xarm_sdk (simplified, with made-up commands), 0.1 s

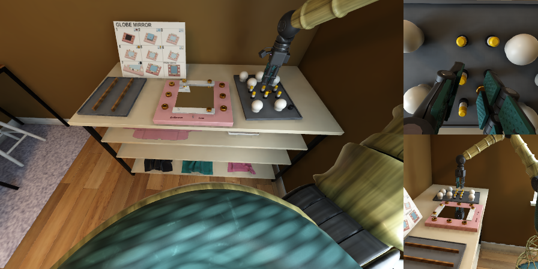R 646 -565 113, 0 1 -100, 83 -56 0, 30. Base. Head -19 52. Camera 121 -26 521, 58 -20 -79, -33 -94 0
arm.set_servo_cartesian([645.7, -564.9, 112.6, -179.8, -0.5, 55.7])
arm.set_gripper_position(226)
base.move(0.0, 0.0, 0.0)
head.move(-19.1, 52.3)

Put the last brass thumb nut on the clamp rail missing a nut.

arm.set_servo_cartesian([649.1, -593.2, 109.9, -180.4, -0.2, 67.7])
base.move(0.1, 0.0, 0.0)
head.move(-19.0, 52.3)
